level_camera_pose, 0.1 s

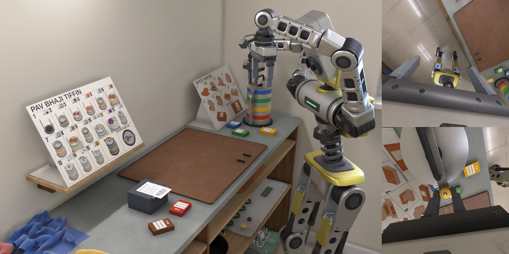R 337 672 2250, 0 100 0, 75 0 -66, 25. L 248 421 1455, 0 100 0, -26 0 97, 110. Base. Camera 928, 0 38 92, 100 0 0
R584668812500600500575500434025 L562605614500600500474500597110 B500500500

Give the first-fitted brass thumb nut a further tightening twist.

R584668812500600500540500409000
